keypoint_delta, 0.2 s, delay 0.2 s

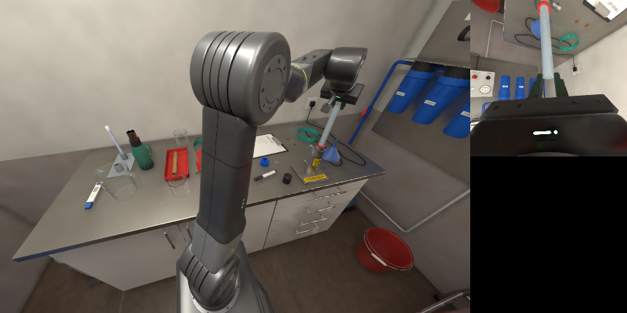R 393 232 587, 47 69 55, -76 0 65, 22. Base. Camera 610, 0 64 77, 100 0 0

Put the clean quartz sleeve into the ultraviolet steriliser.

R500510500496501503503501497 B500500500
